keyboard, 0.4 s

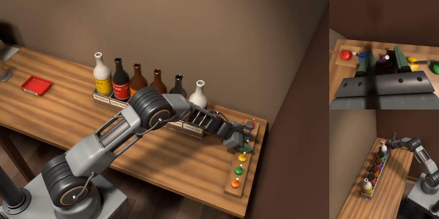R 330 966 663, 81 57 -10, -13 0 -99, 45. Camera 1844, 0 76 66, 100 -1 0

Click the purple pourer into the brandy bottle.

> d2 f4 x29
